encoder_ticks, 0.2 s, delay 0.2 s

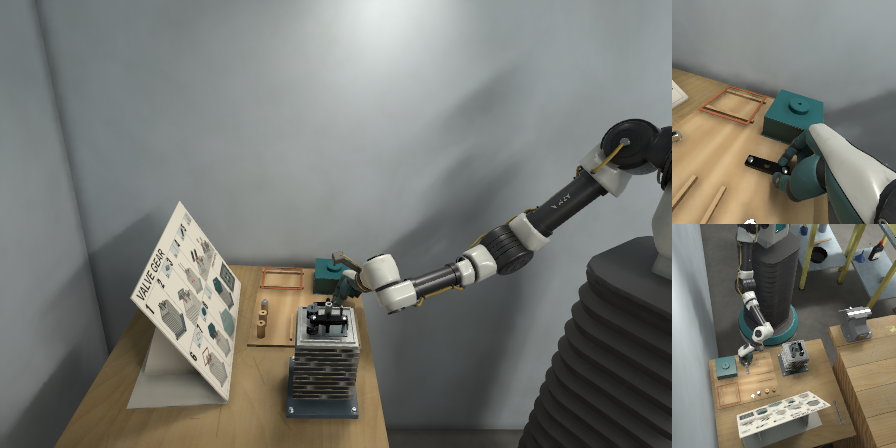R joints 16 26 58 -20 -75 131, 420 -591 19, 35 -23 -91, -56 -83 0, 3, tips 15 35 124, 16 59 125, 7 45 63, -10 42 56, -22 42 51. Torso joints 401. Base. Camera 975 153 698, -53 -73 -43, -83 55 8
2232,2339,2712,1824,1197,3534,3,15,35,124,16,59,125,7,45,63,-10,42,56,-22,42,51,401,0,0,2048

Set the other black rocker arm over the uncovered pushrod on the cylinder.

2255,2308,2839,1796,1064,3485,0,18,53,118,19,42,118,7,45,62,-10,43,55,-22,42,50,401,0,0,2048
